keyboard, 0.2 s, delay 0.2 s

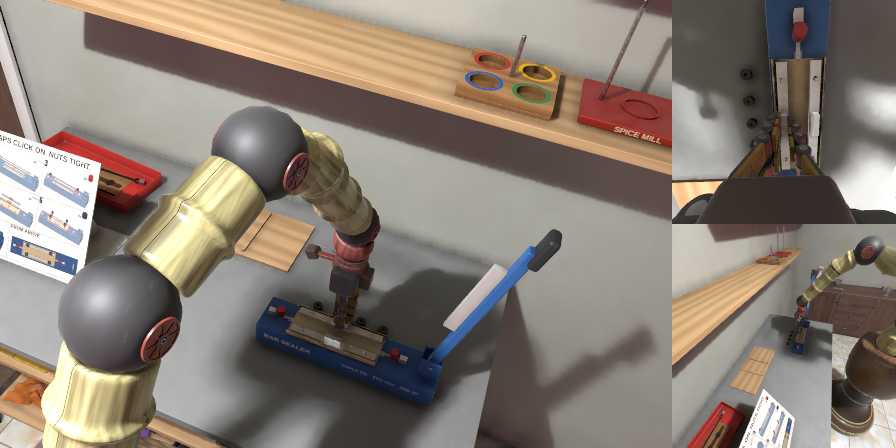R 104 986 771, 0 100 0, -36 0 -93, 9. Base. Camera 1081, 6 68 73, 100 -9 0

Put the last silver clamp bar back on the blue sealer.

> z13
